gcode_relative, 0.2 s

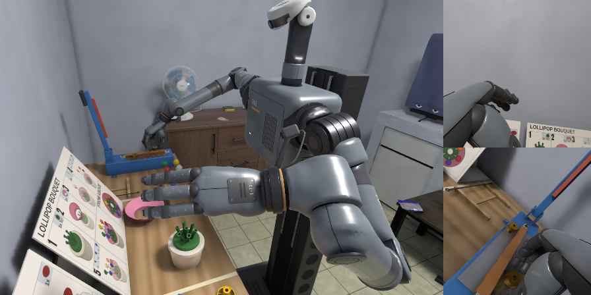R 426 -516 869, 0 0 -100, 99 16 0, 33, tips 17 22 124, 26 72 124, 6 72 124, -13 41 66. L 442 318 1175, 44 -73 -52, -89 -30 -33, 96, tips 17 13 122, 29 -106 123, 6 -107 125, -18 -107 121. Base. Camera 506 667 1415, -31 -85 -42, -95 32 5

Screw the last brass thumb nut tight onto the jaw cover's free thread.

T1 G91 G1 X0.0 Y0.0 Z0.0 A0.0 B0.0 C0.0 S25.8
T1 M100 (thumb) 0.0 4.4 0.0
T1 M100 (index) 0.0 -3.8 -0.5
T1 M100 (middle) 0.0 -4.6 0.0
